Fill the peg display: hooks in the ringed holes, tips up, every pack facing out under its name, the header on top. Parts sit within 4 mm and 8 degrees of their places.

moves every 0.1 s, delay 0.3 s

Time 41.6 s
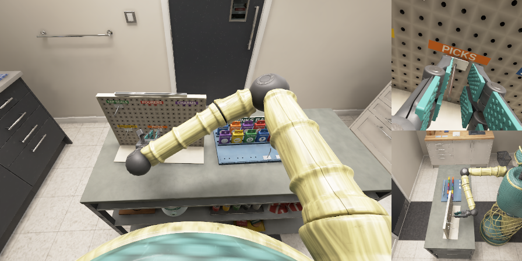C546 R452650382503543590600500497022e555574360

R555503512481499499504e572491486
R555501511482499499500e572490482
R556502510481499500504e568489478
R556503510481500500500e565490475
R555505508481500500505e557492474
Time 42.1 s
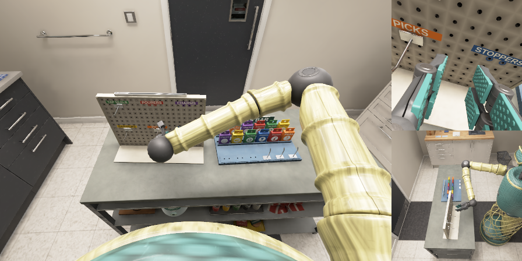C546 R478647382502568574600498498036e592567354

R555504507481499499500e555491472
R556503507481499499504e550491471
R556508505480500499500e544497472
R555506505480500500500e539497473
R555507504482499499500e533499475
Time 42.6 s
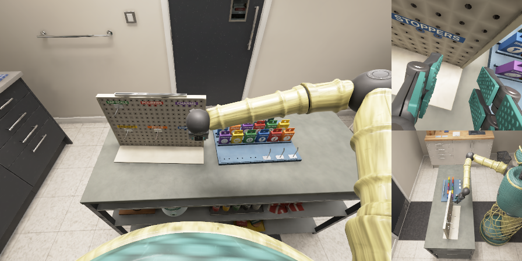C546 R505649386501587549600498500046e618564342

R555508503483499499500e528502477
R555508502483500499500e526505478
R554509501484500499500e524505479
R554511500484499499500e518505483
R554511499483499499500e515506485
